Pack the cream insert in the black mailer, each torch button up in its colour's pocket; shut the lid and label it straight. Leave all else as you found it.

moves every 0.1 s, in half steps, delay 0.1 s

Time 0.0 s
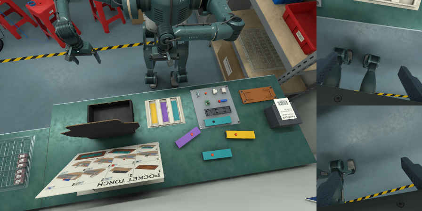C569 R402676378500600500400500495110e382620451 L507670367501600501400501495110e578625385

hold
R500496500 L500496500
R500486500e500486500 L500486500e500486500
R500474500e500472500 L500474500e500472500
R500462500e500462500 L500462500e500462500
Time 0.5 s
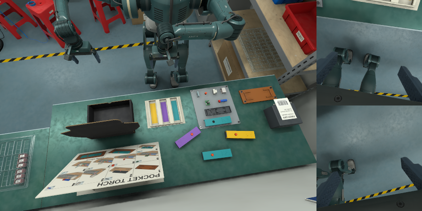C569 R402672378500600500400500495110e382617451 L507666367501600501400501495110e578622385

R500454500e500458500 L500452500e498458501
R500450500e500456500 L500448500e498454501
R500452500e500456500 L500452500e500454500
R500456500e500456500 L500458500e500456500
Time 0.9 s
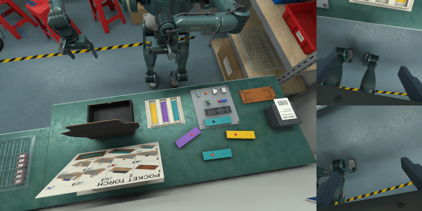C569 R402662378500600500400500495110e382608451 L507656367501600501400501495110e578612385

R500458500e500456500 L500458500e500458500
R500458500e500458500 L500458500e500458500
R500458500e500460500 L500458500e500458500
R500460500e500460500 L500460500e500460500
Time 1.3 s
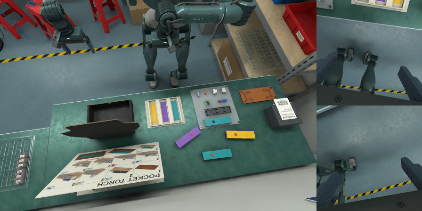C569 R402652378500600500400500495110e382598451 L507646367501600501400501495110e578603385

R500462500e500460500 L500462500e500460500
R500462500e500460500 L500462500e500460500
R500460500e500460500 L500460500e500460500
R500460500e500460500 L500460500e500462500
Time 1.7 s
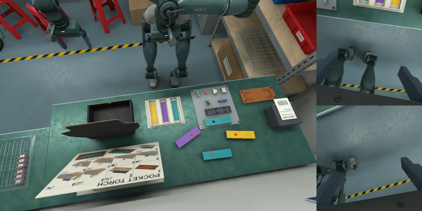C569 R402644378500600500400500495110e382590451 L507638367501600501400501495110e578594385

R500466500e500462500 L500466500e500464500
R500476500e499466498 L500476500e502468499
R500488500e497480499 L500488500e503480501
Le502496499
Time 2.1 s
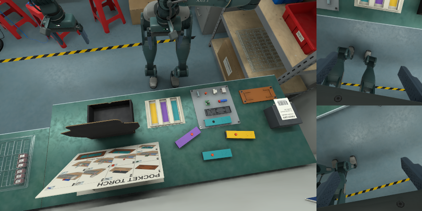C569 R402638378500600500400500495110e382583451 L507632367501600500400501495110e578587385

hold
hold
hold
E504500
E524502
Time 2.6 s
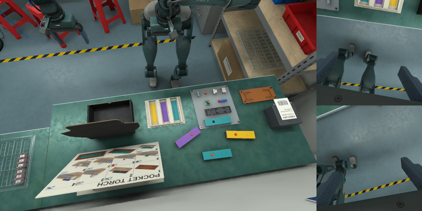C569 R402638378500600500400500495110e382583451 L507632367501600501400501495110e578588385

E554504
E581506
E592506
E580505
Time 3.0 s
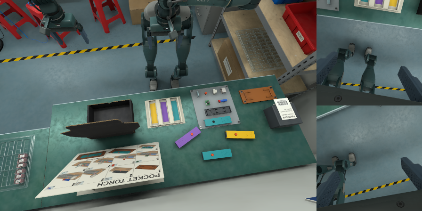C569 R402638378500600500400500495110e382583451 L507632367501600501400501495110e578588385

E551504
hold
hold
hold
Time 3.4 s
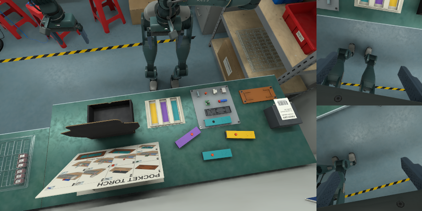C569 R402638378500600500400500495110e382583451 L507632367501600501400501495110e578588385

hold
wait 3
R502506500
R508522502502500500500e494524496
R516540506504500500500e488554490
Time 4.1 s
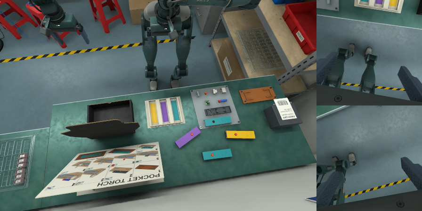C569 R403640379500600501400500495110e382585450 L507632367501600501400501495110e578588385

R524554506e488574484
R536564502502500500500e490582482
R546564498
R550556496500500500500e500592476
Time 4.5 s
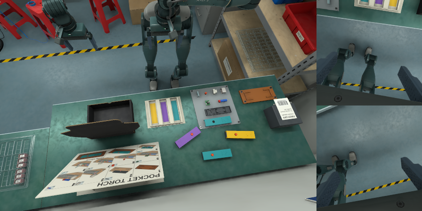C569 R411653379500600503400500495110e380603446 L507632367501600501400501495110e578588385

R550546494496500500500e508576474
R544534494e510562478
R532522496496500500500e510546484
R516510496e504520494
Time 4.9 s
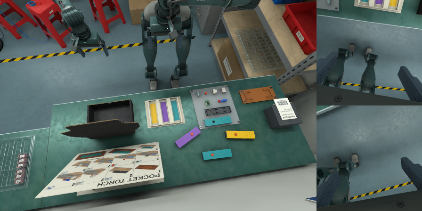C569 R420661378500600500400500495110e382617442 L507632367501600501400501495110e578588385

hold
hold
hold
B502499499
B509495497
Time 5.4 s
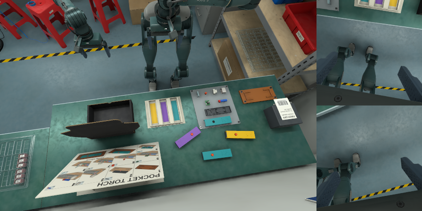C569 R420661378500600500400500495110e382617441 L506632367501600501400501495110e578588385

B520490494
B530486491
B540481487
B547477485
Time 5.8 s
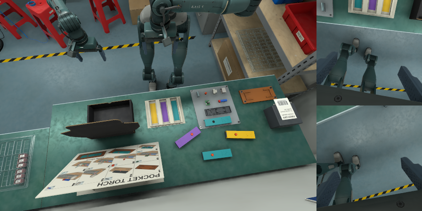C569 R413661368500600500400500498110e376617433 L499632355501600500400501498110e571588371

B553474483
B556472482
B558471481
B558471481
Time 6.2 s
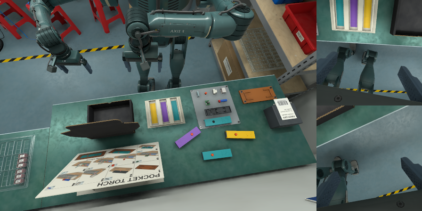C569 R396661349500600500400500503110e363617416 L481632331501600501400501503110e554588344

B557472481
R500500500 B553474483
B549476484
B541480486
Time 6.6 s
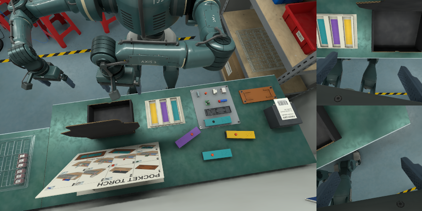C569 R379661331500600500400500509110e349617400 L463632309501600501400501508110e537588317

B533484489
B523488493
B514493496
hold
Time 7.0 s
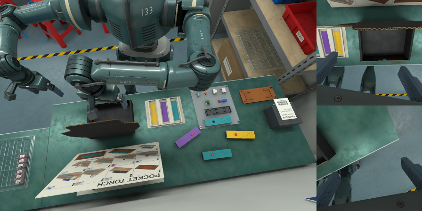C569 R371661323500600500401500511110e343617392 L454632298501600501401501511110e528588306

hold
hold
hold
hold
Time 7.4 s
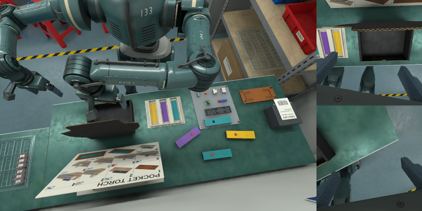C569 R371661324500600500401500511110e343617393 L454632299501600500401501511110e528588306

hold
hold
R529502501500498500486 L529510501500488500460
R559506503 L559522503500476500460
R584508503500496500500e512540460 L583530501500466500460
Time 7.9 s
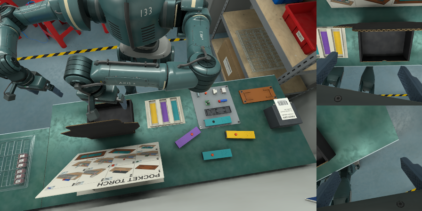C569 R375662324500600500401500510100e344622390 L458634299501600500400501505101e534589305

R596510503500494500500e514528447 L596534503500460500460
R600512504500494500500e516526439 L600536504500458500500
R602512504500494500500e521522430 L602538502500458500500
R604510503500494500500e526516421 L602538502500458500500
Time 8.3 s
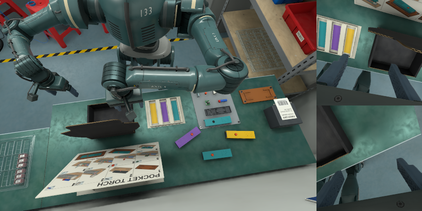C569 R396664324500600500400500506096e347628377 L479641300500600500403500475065e556593308

R604510503500494500500e531510416 L602536502500458500500
R604512503e536506413 L603538497502458500500
R602512504502496498500e542498412 L600538492502458500500
R604512503502494498500e548492409 L598540482500456500500
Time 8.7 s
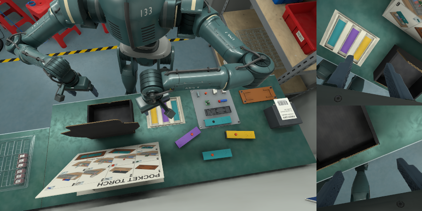C569 R418666325500600500400500503096e356629357 L501649299500600501416500446056e577598317

R602510504500494498500e558486409 L595538472500454500500
R602510504500494500500e567488412 L593538463500454498500
R604512503500494500500e578492416 L590540455500456498500
R602512504500494500500e585496425 L584538446500456500500
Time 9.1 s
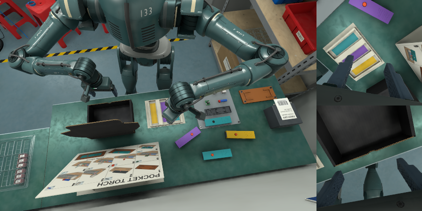C569 R441668326499600500400499498096e371627338 L522658293500600500439500421056e589602328

R604510503500494498500e590492433 L583538440500456500500
R604510501500494498500e594492442 L576536433500458500500
R602510504500494498500 L574538429498458500500
R604512503500494498500 L573538427498458500500
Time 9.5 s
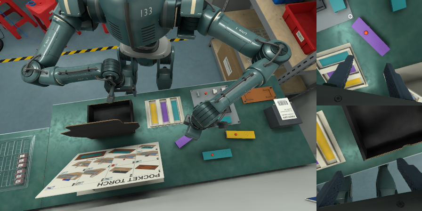C569 R464671327500600500400499493096e392626325 L539666279500600501468501405056e593605332

R604510503500494500500 L572536430500458500500
R602510504500494500500 L566534432500460500500
R600510504500494498500 L561532437498464498500
R598510502 L552526449498470498500
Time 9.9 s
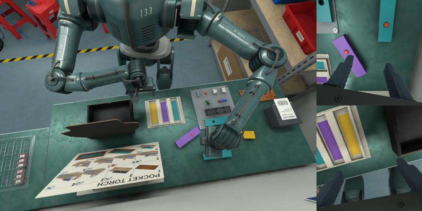C569 R486673328499600500401499489096e415628320 L555674265500600501499501400056e590609329

R589510502500496498500 L538518461498478500500e485504484
R573508502500496500500 L519510479498488500500e490500487
R555506501500496500500 Le497498496
R529502501
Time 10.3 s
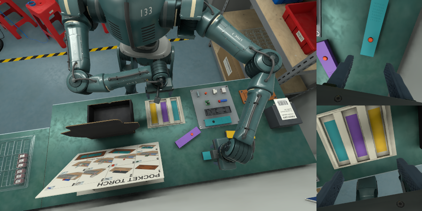C569 R504675328499600500401499486096e431628321 L562678258500600500513500401056e588609327

L500496498500500500500
hold
L498500500
R500504498
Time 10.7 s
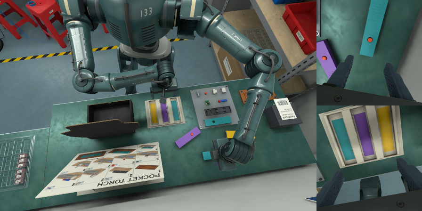C569 R506675328500600500401500486096e432628321 L562678258500600500513500401056e588609327

R502522489
R505544479
R507560470e501514506
R507566468
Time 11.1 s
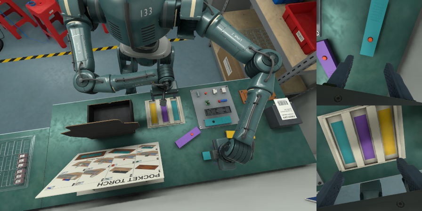C569 R507682325500600500401500486096e432630322 L561678258500600500513500401056e588609327

R506560473
R505556481
R504550485
R502548489
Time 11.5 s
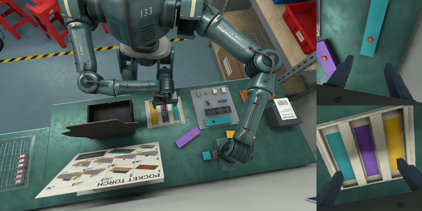C569 R508695320499600500401499486096e433635324 L561678258500600500513500401056e588609327

R501544492
R501538496
R502522498
R500508500
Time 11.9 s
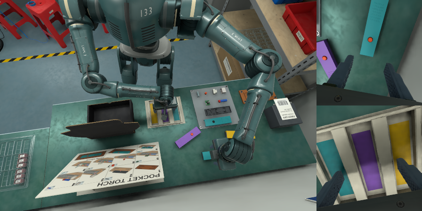C569 R509704318500600500401500486096e434638326 L561678258500600500513500401056e588609327

hold
R500500500500500500483
hold
hold
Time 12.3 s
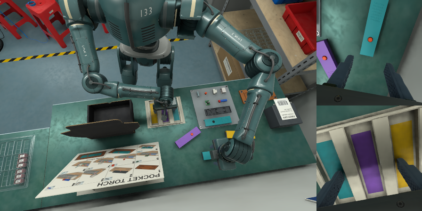C569 R509704318500600500401500486090e434638326 L561678258500600500513500401056e588609327

hold
hold
R500500500500500500494
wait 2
R498470500
R498438502e489468484
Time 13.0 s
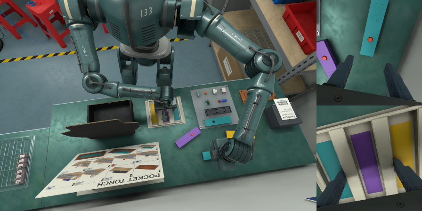C569 R509702319500600500401500485084e434638325 L561678258500600500513500401056e588609327

R492418503
R480410501
R452424494
R425448488
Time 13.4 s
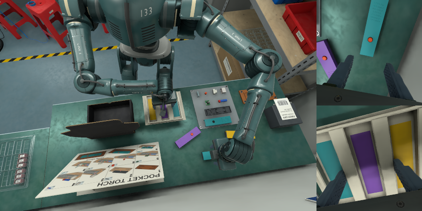C569 R503684318500600500401500485084e428630321 L562678258500600500513500401056e588609327

R406476483
R399494480
R397502478e398494509
R397504480e401490514
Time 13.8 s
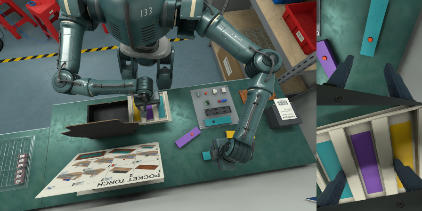C569 R482681314500600500401500485084e407628321 L561678258500600500513500401056e588609327

R396504481e402490522
R398504482e406492530
R399504480500498500500e410490535
R399504480e415486538
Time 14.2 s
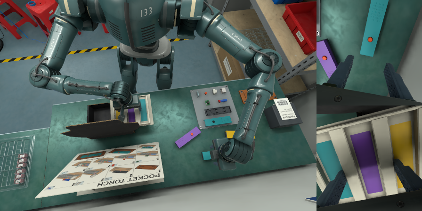C569 R460682310500600500401500485084e386626327 L561678258500600500513500401056e588609327

R404504481
R410504482
R425502486
R446502491
